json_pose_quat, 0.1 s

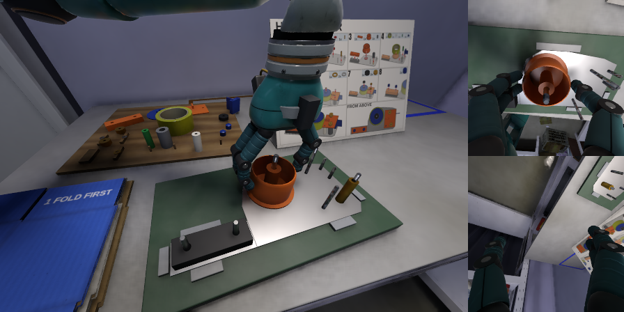R 344 -250 275, 32 -12 -94, 35 94 0, 126, tips 0 -75 146, 12 74 147, -12 74 147. L 375 69 69, 0 -1 -100, 71 -70 0, 76, tips 0 49 145, 12 -44 147, -12 -45 147. Base. Head 28 40. Camera 183 40 254, 68 36 -64, 47 -88 0
{"right": {"position": [0.344, -0.250, 0.275], "rotation": [0.169, 0.175, 0.969, -0.033], "gripper": 0.126, "thumb": [0.000, -0.075, 0.146], "index": [0.012, 0.074, 0.147], "middle": [-0.012, 0.074, 0.147]}, "left": {"position": [0.375, 0.069, 0.069], "rotation": [0.003, 0.923, 0.385, 0.000], "gripper": 0.076, "thumb": [0.000, 0.049, 0.145], "index": [0.012, -0.044, 0.147], "middle": [-0.012, -0.045, 0.147]}, "base": [0.000, 0.000, 0.000], "head": [0.487, 0.697]}

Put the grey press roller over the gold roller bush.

{"left": {"gripper": 0.081, "index": [0.012, -0.048, 0.147], "middle": [-0.012, -0.049, 0.147]}, "head": [0.487, 0.696]}
